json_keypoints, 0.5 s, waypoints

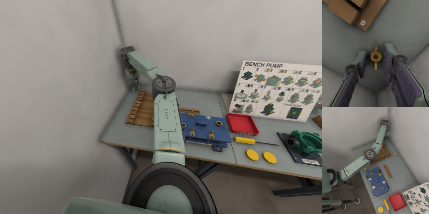R 845 306 23, 0 0 -100, -58 81 0, 27. Base. Camera 234 13 518, 66 11 -74, 16 -99 0
{"arm": {"points": [845.2, 306.2, 142.8, 859.1, 286.9, 22.8, 831.6, 325.3, 22.8]}, "base": [0.0, 0.0, 0.000]}

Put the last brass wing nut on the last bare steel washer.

{"arm": {"points": [845.3, 306.1, 142.9, 853.5, 294.5, 23.0, 837.1, 317.5, 22.9]}}
